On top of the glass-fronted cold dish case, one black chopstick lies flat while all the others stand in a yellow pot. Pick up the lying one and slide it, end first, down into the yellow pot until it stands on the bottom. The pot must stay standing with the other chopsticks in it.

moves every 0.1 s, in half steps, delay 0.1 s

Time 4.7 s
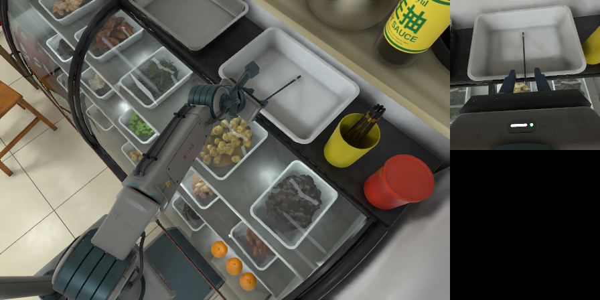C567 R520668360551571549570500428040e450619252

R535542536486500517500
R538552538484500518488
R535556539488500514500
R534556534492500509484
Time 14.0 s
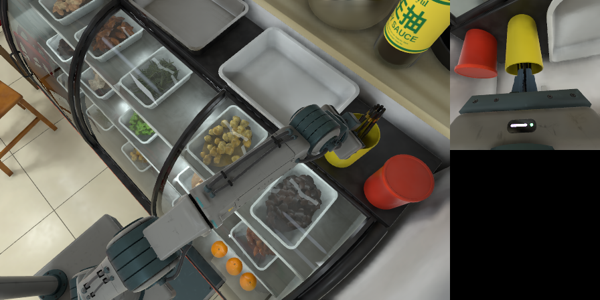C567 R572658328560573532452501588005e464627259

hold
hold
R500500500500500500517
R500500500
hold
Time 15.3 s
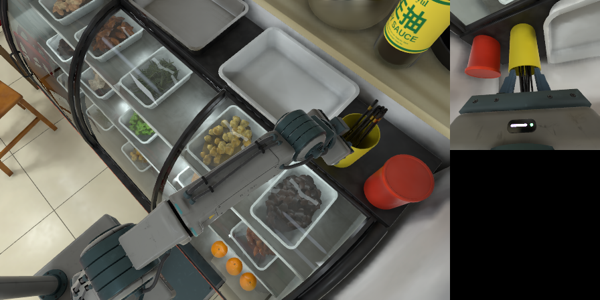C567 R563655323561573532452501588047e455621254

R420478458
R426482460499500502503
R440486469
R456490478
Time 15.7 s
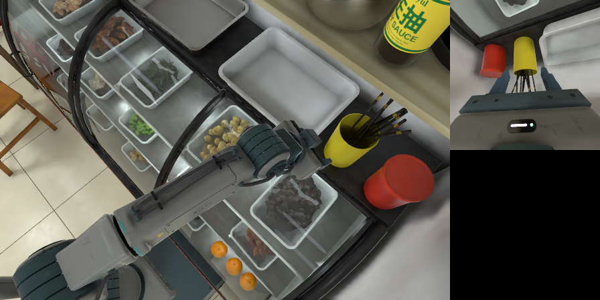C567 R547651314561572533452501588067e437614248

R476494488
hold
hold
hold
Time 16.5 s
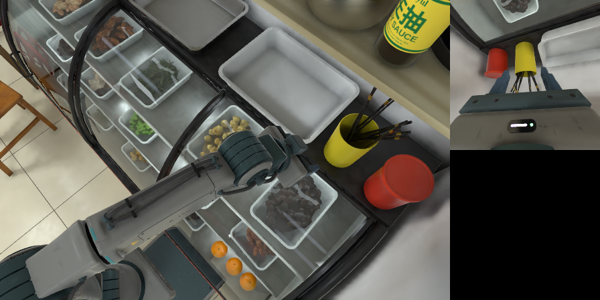C567 R541649311560573532452501588067e430613246

hold
hold
hold
hold
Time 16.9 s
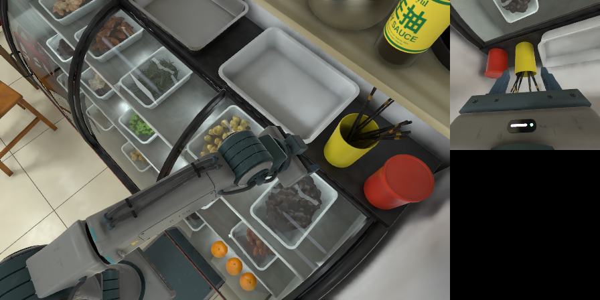C567 R541649311560573532452501588067e430613246

done
